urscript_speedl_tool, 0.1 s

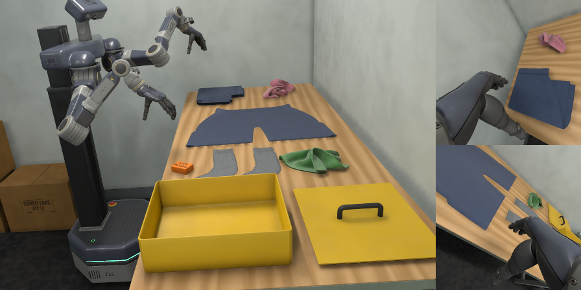R -274 481 1532, 0 100 0, 100 0 -3, 96, tips 15 -12 123, 21 106 124, 4 106 125, -13 107 122, -28 104 102. L -144 344 2274, 1 100 0, -74 0 -68, 96, tips 15 12 123, 21 -106 124, 4 -106 125, -13 -107 122, -28 -104 102. Base. Camera 639, -3 38 93, 100 8 0

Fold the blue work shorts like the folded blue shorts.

speedl(in_tool([-0.001, 0.006, 0.003, 0.00, 0.00, 0.00]), a=5) # right
rq_move(0) # right
set_thumb([0.000, 0.000, 0.000]) # right
set_index([0.000, 0.000, 0.000]) # right
set_middle([0.000, 0.000, 0.000]) # right
set_ring([0.000, 0.000, 0.000]) # right
set_little([0.000, 0.000, 0.000]) # right
speedl(in_tool([0.006, -0.004, 0.003, 0.00, 0.00, 0.00]), a=5) # left
rq_move(0) # left
set_thumb([0.000, 0.000, 0.000]) # left
set_index([0.000, 0.000, 0.000]) # left
set_middle([0.000, 0.000, 0.000]) # left
set_ring([0.000, 0.000, 0.000]) # left
set_little([0.000, 0.000, 0.000]) # left
set_base([0.171, -0.036, 0.00])
